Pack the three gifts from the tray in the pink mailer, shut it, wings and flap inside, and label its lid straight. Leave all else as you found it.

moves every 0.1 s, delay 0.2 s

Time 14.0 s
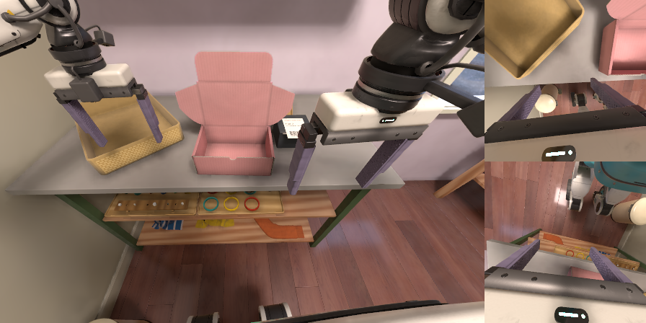C547 R539565299500600500401500490128e612510285 L427570338500600500599500511128e387520278

hold
L501497494
L502491486
L505483473e489486485
L507475460e485480478
L508470451e485476474
L509469448e487477474
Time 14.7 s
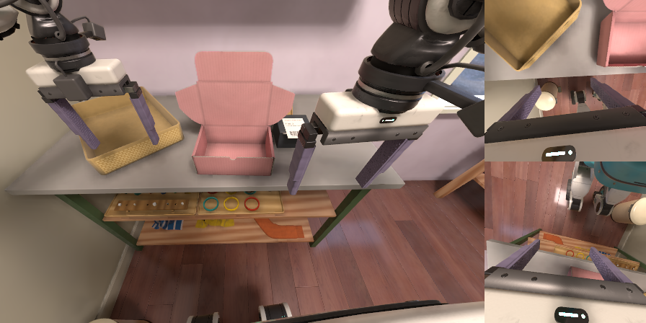C547 R539565299500600500401500490128e612510285 L429563327500600501599500511128e382515272

L509469448e490477474
L509469449e492479475
L509469449e494483478
L509469448e496481476
L509469448e497480476
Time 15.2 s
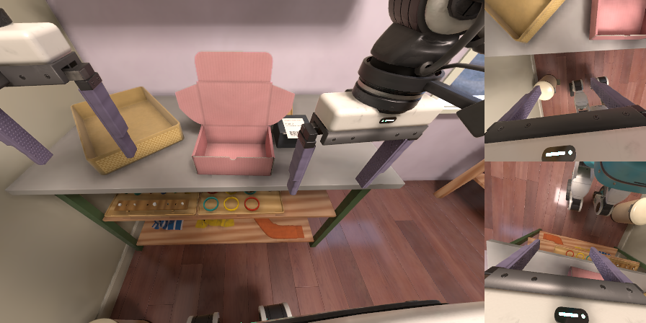C547 R539565299500600500401500490128e612510285 L434546299500600501599500511128e376504258

L509469449e499483479
L508474458e500487485
L505482469e501491490
L503489482
hold
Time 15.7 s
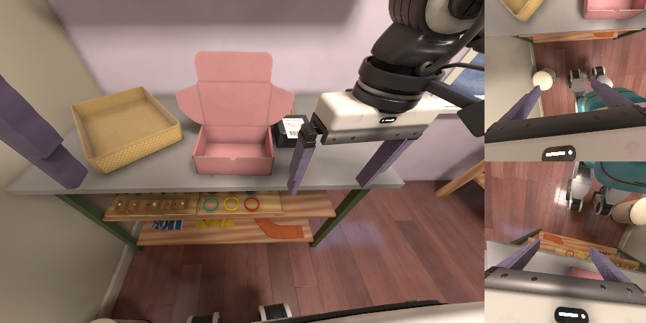C547 R539565299500600500401500490128e612510285 L438532276500600501599500511128e375496247

L501499499
hold
L500500500
B500500498
B500500491
B500500483
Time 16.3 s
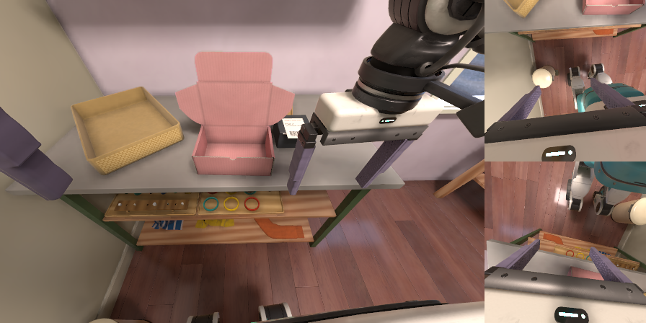C547 R539565299500600500401500490128e612510285 L438531274500600500599500511128e376495247

B500500474
B500500466
R501500500 B500500458
L501500501 B500500451
B500500444
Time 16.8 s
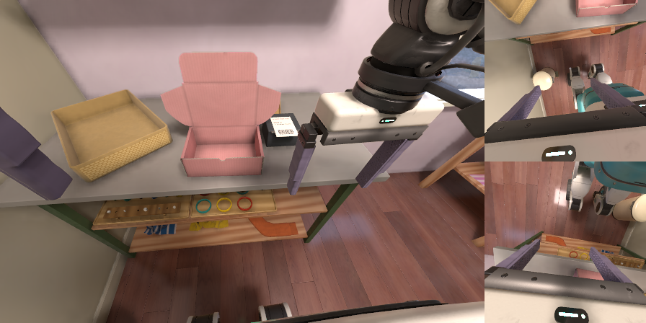C547 R539565299500600500401500490128e613510283 L438531274500600500599500511128e376495249

B500500438
B500500432
B500500428
B500500424
B500500421
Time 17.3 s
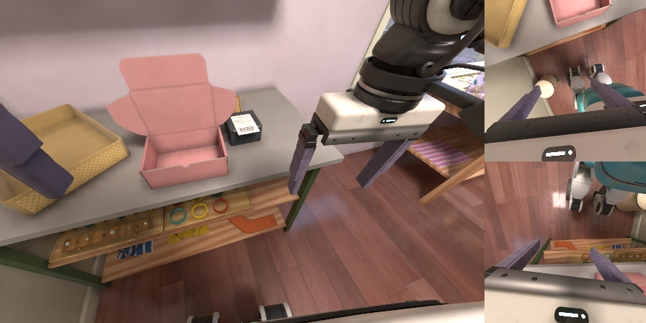C547 R539565299500600500401500490128e614510282 L438531274500600500599500511128e377495251

R501500499 B500500420
B500500419
R500500500 B500500418
B500500419
B500500421
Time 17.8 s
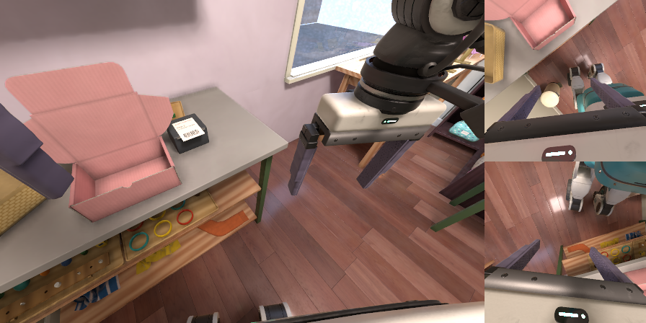C547 R539565299500600500401500490128e614510281 L438531274500600500599500511128e377495251

B500500424
B500500428
B500500432
B500500437
B500500443
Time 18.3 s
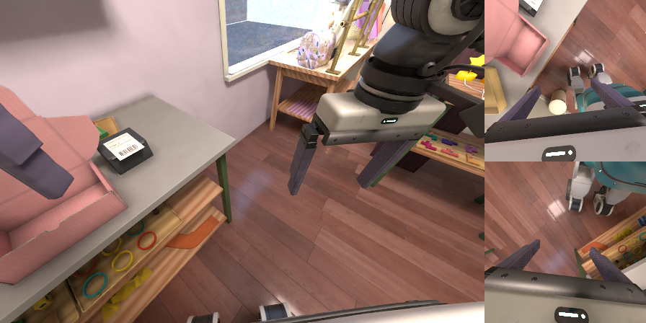C547 R539565299500600500401500490128e614510282 L438531274500600500599500511128e377495250

B500500449
B500500456
R499500500 B500500465
B500500473
L499500499 B500500481
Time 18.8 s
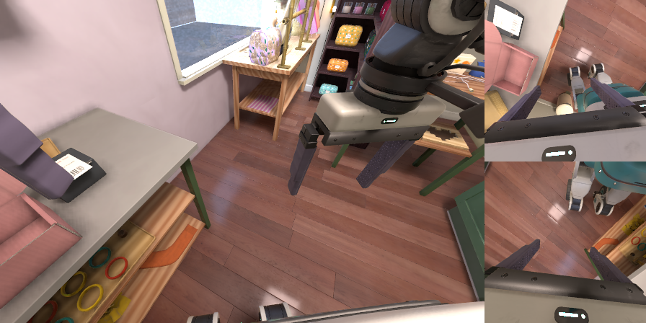C547 R539565299500600500401500490128e613510284 L438531274500600500599500511128e376495248

B500500489
R499500500 B502500497
B508500500
B518500501
B529500500
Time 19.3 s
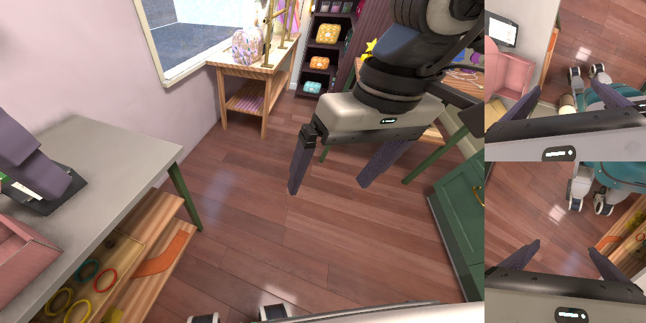C547 R539565299500600500401500490128e611510286 L438531274500600500599500511128e376495248

B539500500
B547500500
R500500501 B554500500
B560500500
B564500500
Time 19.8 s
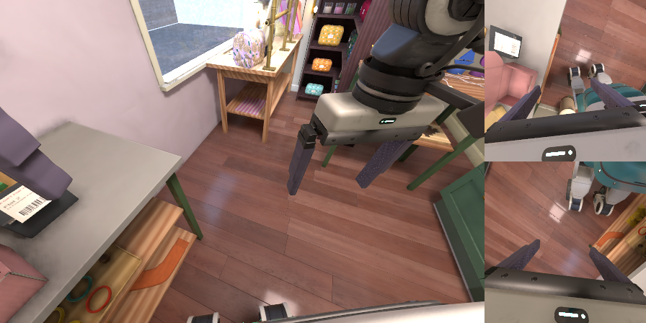C547 R539565299500600500401500490128e611510289 L438531274500600500599500511128e375495250

B566500500
B567500500
B567500500
B565500499
B560500499
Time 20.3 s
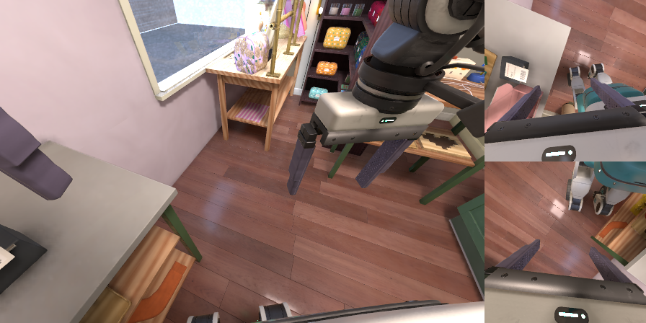C547 R539565299500600500401500490128e611510289 L438531274500600500599500511128e375495251

B555500500
B548500500
B540500500
B531500500
B522500500
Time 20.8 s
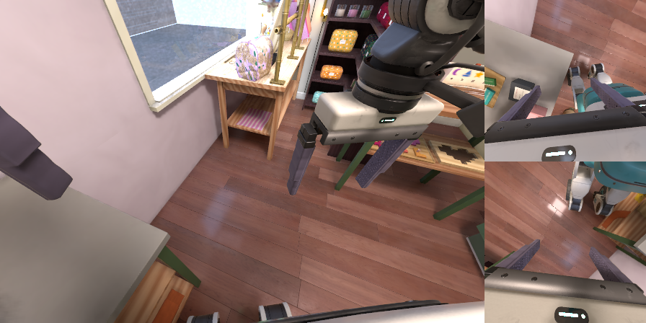C547 R539565299500600499401500490128e611510287 L438531274500600500599500511128e376495248

B511500500
B503500502
B499500506
B499500511
B500500517
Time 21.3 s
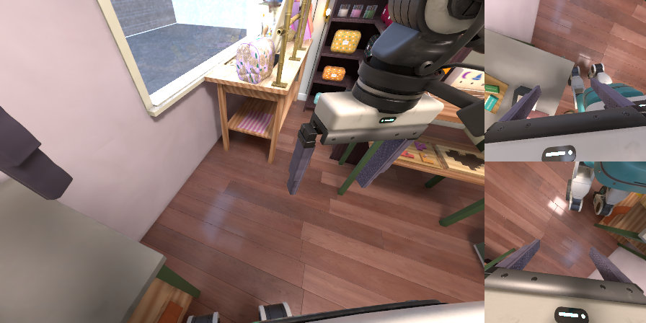C547 R539565299500600500401500490128e611510286 L438531274500600500599500511128e376495246

B501500523
B501500529
B500500535
B500500541
R499500500 L499500499 B500500546
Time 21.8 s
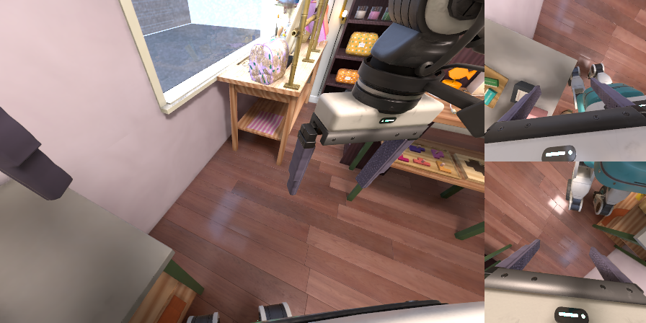C547 R539565299500600500401500490128e610510287 L438531274500600500599500511128e375495245

B500500551
B500500555
B500500559
B500500564
B500500568
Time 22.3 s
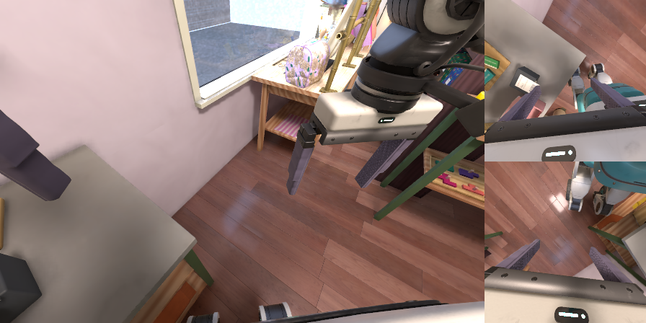C547 R539565299500600500401500490128e610510288 L438531274500600500599500511128e375495244

B500500571
B500500574
B500500577
B500500580
B500500582
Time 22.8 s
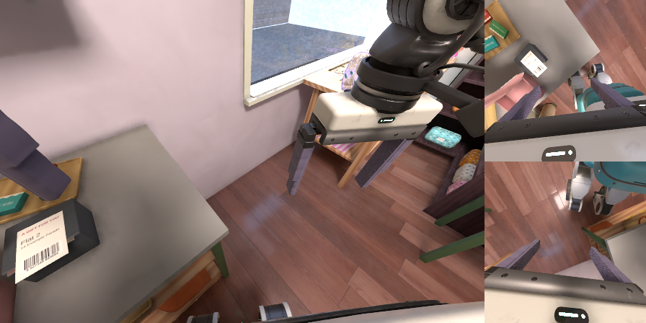C547 R539565299500600500401500490128e609510289 L438531274500600500599500511128e375495243

B500500583
B500500584
B500500584
B500500585
B500500585
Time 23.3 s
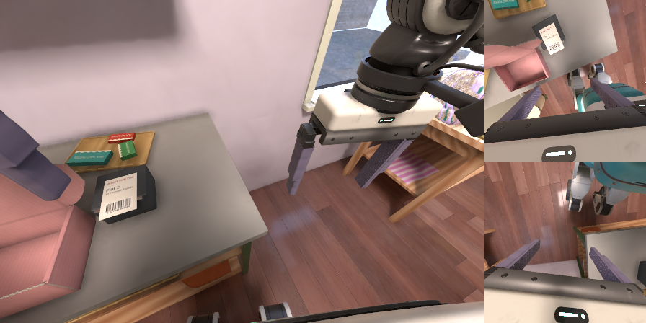C547 R539565299500600500401500490128e609510289 L438531274500600500599500511128e375495243

B500500584
B500500583
B500500581
B500500579
B500500577
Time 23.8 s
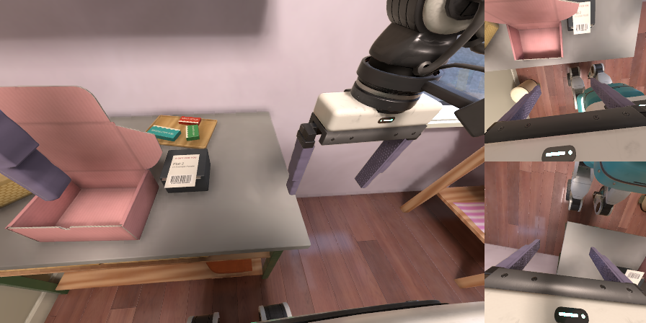C547 R539565299500600500401500490128e609510289 L438531274500600500599500511128e375495243

B500500575
B500500572
B500500568
B500500564
B500500560
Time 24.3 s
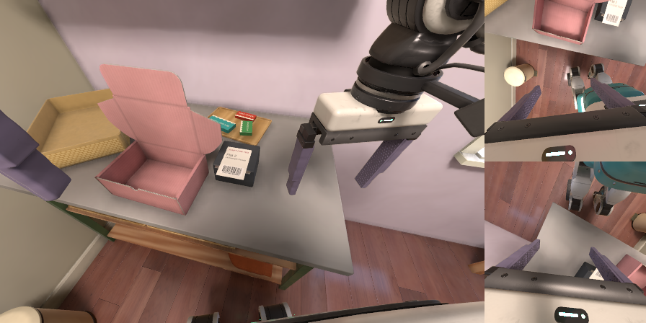C547 R539565299500600500401500490128e609510288 L438531274500600500599500511128e375495243

B500500556
B500500551
B500500546
B500500541
B500500535
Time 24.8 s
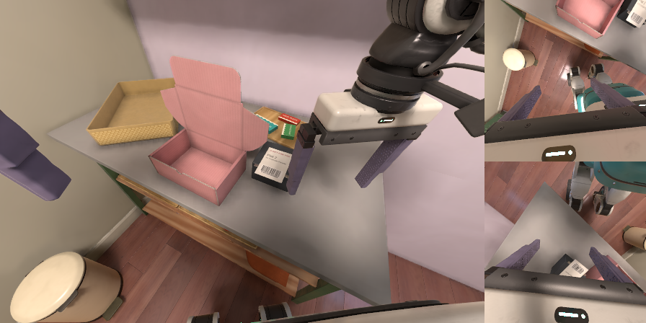C547 R539565299500600500401500490128e610510288 L438531274500600500599500511128e375495245

B500500529
R501500500 B500500524
B500500518
L501500501 B500500512
B500500506
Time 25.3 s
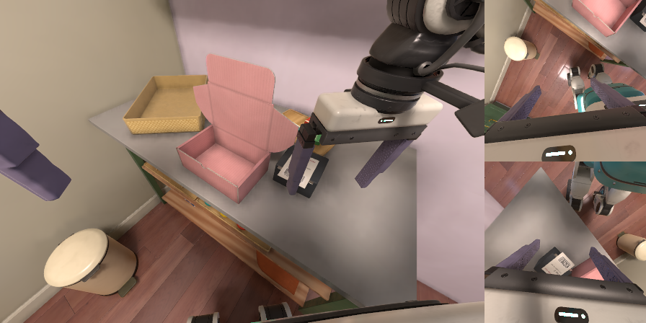C547 R539565299500600500401500490128e611510286 L438531274500600500599500511128e375495246

hold
hold
R505502511501502500460
R512504524502504500460
R519505539502506499460
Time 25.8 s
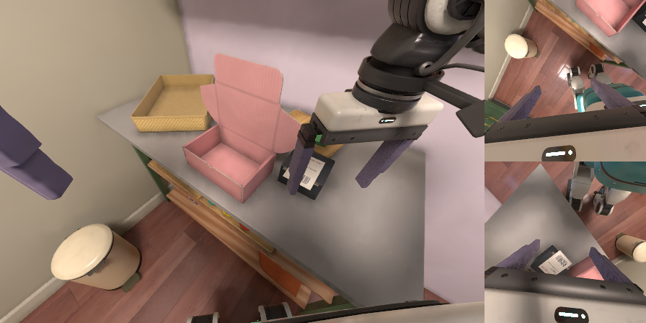C547 R539565300500600500401500490128e612510285 L438531274500600500599500511128e376495247

R525505551504509499500
R527505558505511499460e504506498
R528505560506512499475e500503501
R528505561507512498500e497502504
R527507560507513498500
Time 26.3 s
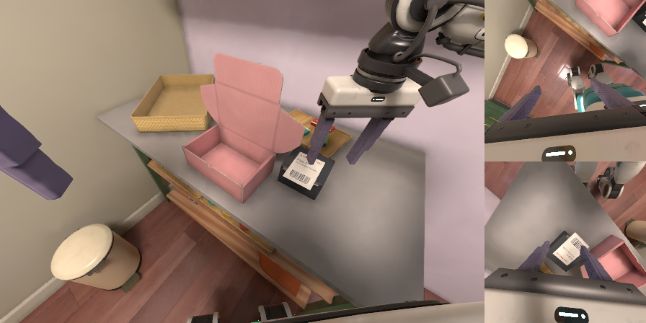C547 R551567325501600505400501506065e614514285 L438531274500600500599500511128e376495247

R526510560507513499500
R526514559506513499500
R524519558506513498500
R522525556507512498500
R519534550507511499500
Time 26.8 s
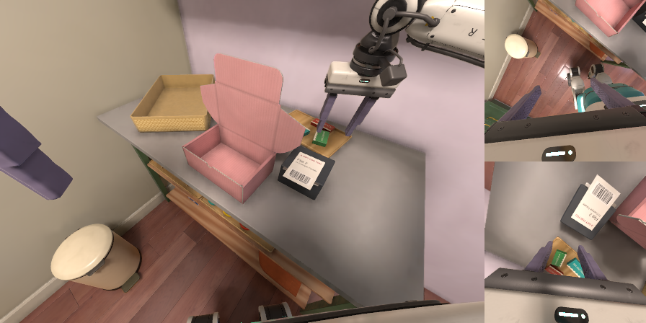C547 R566573357506599514405502530065e608518291 L438531274500600500599500511128e376495247

R515539543506510499500
R510535531504507499500
R505526519503504499500
R502514509503502500500
hold
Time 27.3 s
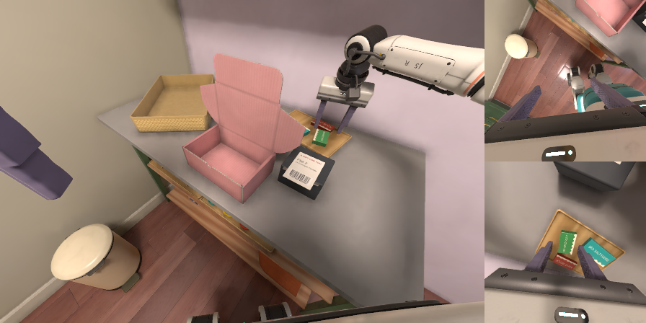C547 R575591378511597520411501546065e601525298 L438531274500600500599500511128e376495247

hold
R499500500
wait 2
R499500501
R498500501
hold
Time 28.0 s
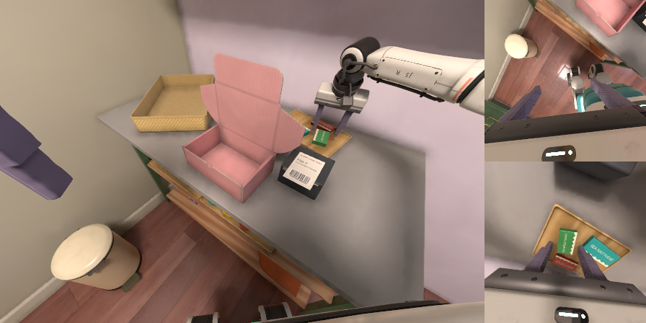C547 R575593380511597522412500547065e601526298 L438531274500600500599500511128e376495247

hold
hold
R500504500
R500509500
R500515500
R499518500
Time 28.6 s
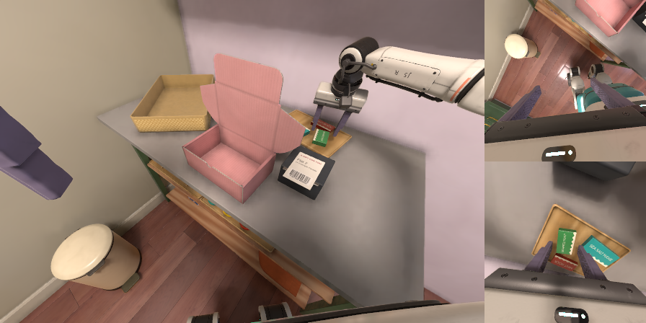C547 R574594380511597522412500547065e601527299 L438531274500600500599500511128e376495247

R499516500e498502502
R499511500e498500502
R500505500e500500500
Re501502499
hold
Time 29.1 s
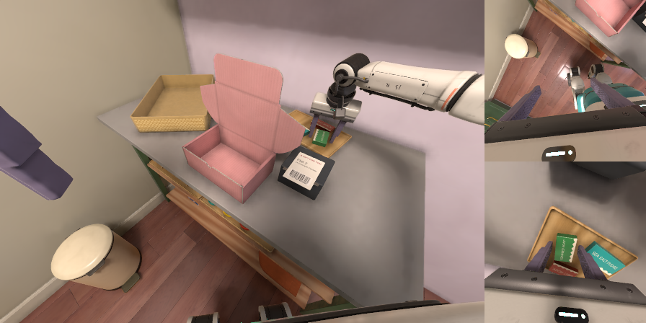C547 R574602380511597522412500547065e600528299 L438531274500600500599500511128e376495247

R500499500
R500499500500500500482
hold
hold
hold
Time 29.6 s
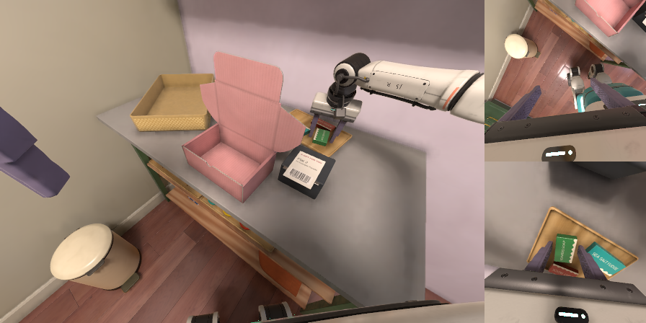C547 R574601380511597522412500547065e600528299 L438530274500600500599500511128e376495247

hold
hold
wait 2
R500492500
R500481500
R498467499
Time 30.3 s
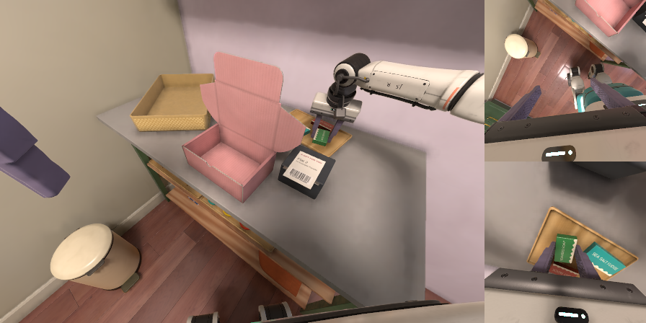C547 R574601380511597522412500547049e600527299 L438530274500600500599500511128e376495247

R496456494
R490451486
R484451477
R478453469499501500500
R475456465499502500500
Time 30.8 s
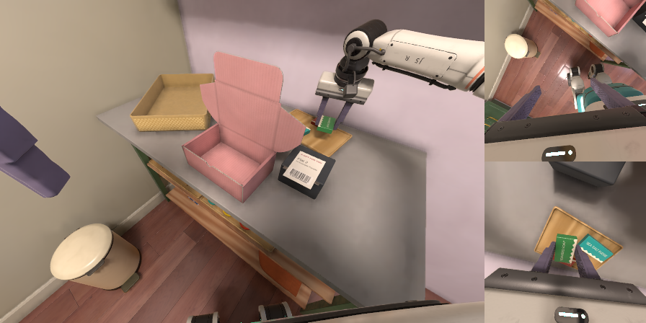C547 R571580376511597522412500547049e602518296 L438530274500600500599500511128e376495247

R473459462500503499500
R472461460500503499500
R469464459500503499500
R467466459500504498500e489476499
R465469459499505498500e484468498
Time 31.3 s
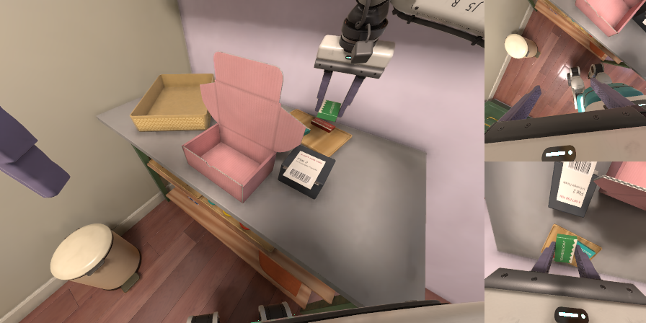C547 R557557356513597522414500550049e602508293 L438530274500600500599500511128e376495247

R462472458499504498500e479461494
R458479459500504499500e474464494
R454486463500504500500e469467495
R449497471499504501500e463473499
R446507481499503501500e458484506
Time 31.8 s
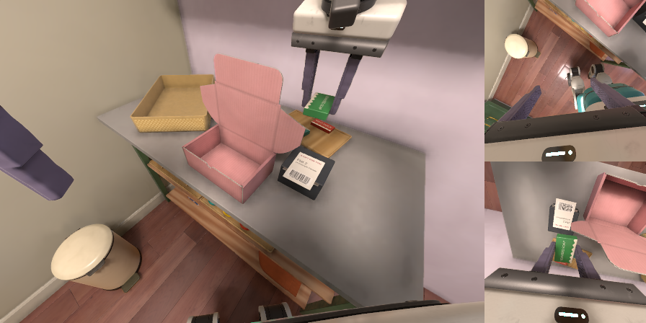C547 R536543334518596522418503557049e590490290 L438531274500600500599500511128e376495247

R446519495499502502500e456497514
R447528507499502503500e456507518
R451534517499502503500e457514518
R455537523500502503500
R458538528
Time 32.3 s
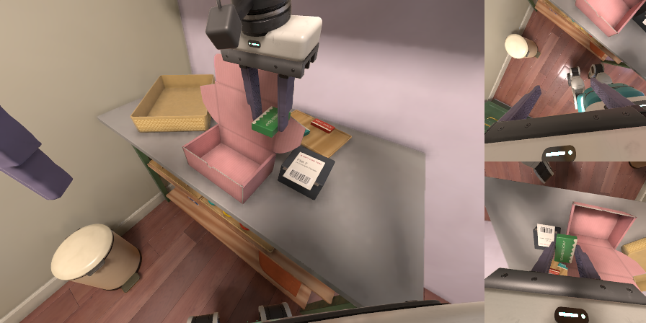C547 R508552330517597519421502561049e566489297 L438531274500600500599500511128e376495247

R460538531500501502500
R462539532500501501500
R466538531
R473530526
R482520518
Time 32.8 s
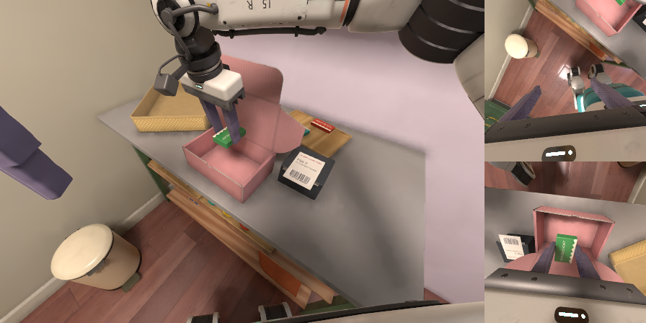C547 R486572345516597517423501564049e541504304 L438531274500600500599500511128e376495247

R492510510
R498503505
hold
hold
R500500500501500500500
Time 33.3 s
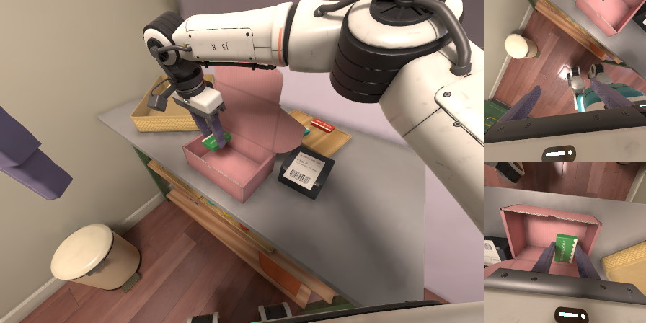C547 R479580351516597518423501564049e535509304 L438531274500600500599500511128e376495247

hold
R501504500
R501512500
R500525500
R500537501
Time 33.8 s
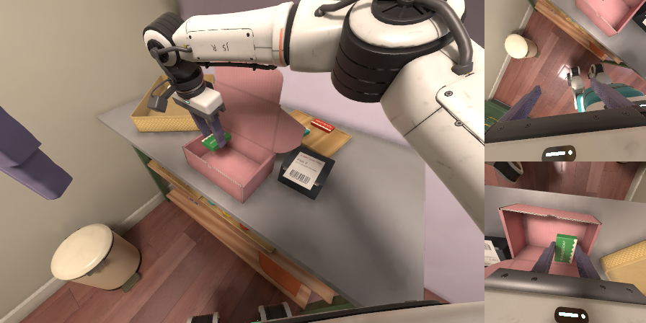C547 R479581351516597519423500564049e535510304 L438531274500600500599500511128e376495247

R500540500
R500536500
R500526499
R500516500
R500507500
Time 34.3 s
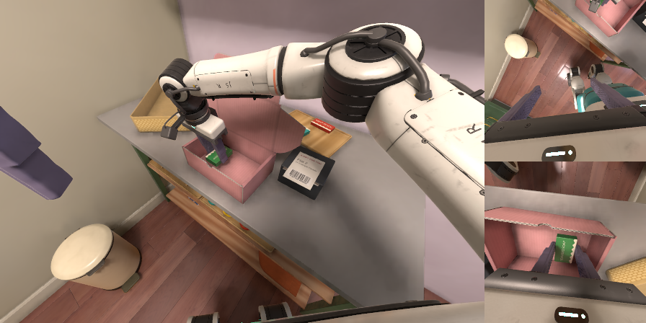C547 R479600351516597519423500564049e534519306 L438531274500600500599500511128e376495247

hold
R500501500500500501497
hold
hold
hold
